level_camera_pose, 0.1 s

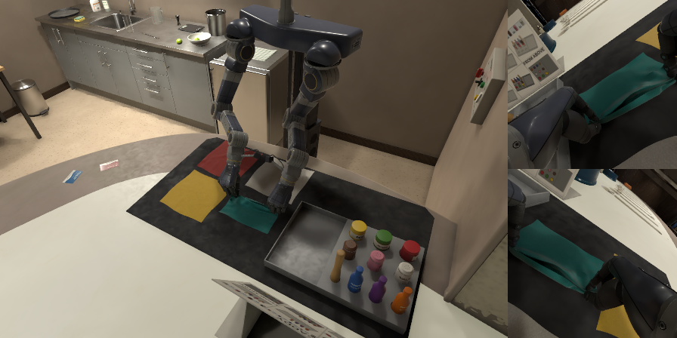R -118 971 912, 10 99 -7, -49 -1 -87, 0, tips 15 34 124, 18 47 124, 6 45 63, -10 43 56, -22 42 51. L 37 971 822, -11 99 5, 52 2 85, 0, tips 15 -32 124, 17 -47 124, 6 -45 63, -10 -43 56, -22 -42 51. Base. Camera 989, -3 67 74, 100 4 0
R470743478510599493451499413000t500500500i500500500m500500500r500500500l500500500 L509743455489599505552502585000t500500500i500500500m500500500r500500500l500500500 B500500500

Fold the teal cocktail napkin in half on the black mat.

Rt502520493i503483492m500500501r500499501l500500501 Lt501480493i503517491r499500501l501501501
